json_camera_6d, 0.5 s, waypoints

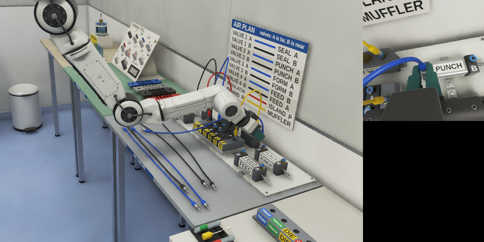R 292 56 1467, 61 49 62, 48 40 -78, 12. Base. Camera 1615, 5 -91 -42
{"arm": {"position": [0.292, 0.056, 1.467], "rotation": [0.630, -0.777, -0.007, 0.482, 0.398, -0.781], "gripper": 0.012}, "base": [0.000, 0.000, 0.000]}

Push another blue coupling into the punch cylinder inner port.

{"arm": {"position": [0.307, 0.061, 1.478], "rotation": [0.626, -0.780, -0.004, 0.482, 0.391, -0.784], "gripper": 0.000}, "base": [0.000, 0.000, 0.000]}
